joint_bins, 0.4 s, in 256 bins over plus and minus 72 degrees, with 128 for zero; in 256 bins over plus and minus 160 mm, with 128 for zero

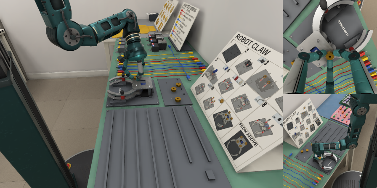R joints -13 -2 99 -39 -109 -79, 353 -3 67, 0 0 -100, 13 99 0, 22, tips 0 -19 152, 17 10 152, -17 10 151. Torso joints 811. Base. Camera 17 -581 446, 43 69 -58, 84 -54 -2

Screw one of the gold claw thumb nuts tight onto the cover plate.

127 127 129 127 132 123 43 128 127 128 129 129 128 126 129 128 128 128 128 128
